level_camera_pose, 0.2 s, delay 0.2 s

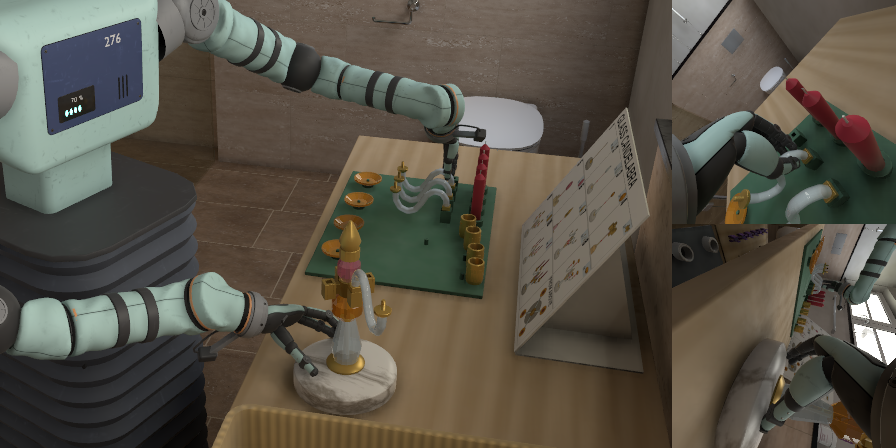R 1 782 1038, 74 59 -32, 45 -8 89, 79, tips 3 -6 103, 13 87 104, 3 85 105. L 245 750 1605, 4 100 -1, -21 0 -98, 7, tips 13 -28 104, 20 -47 106, 6 -48 105. Base. Camera 818, 1 48 88, 100 -2 0
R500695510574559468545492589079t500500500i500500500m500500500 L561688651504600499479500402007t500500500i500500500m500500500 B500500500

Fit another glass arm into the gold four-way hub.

R500697509574559468545493589078t510500501i505498501 L561684651504600499479500402000t501490497i499506498m500504498
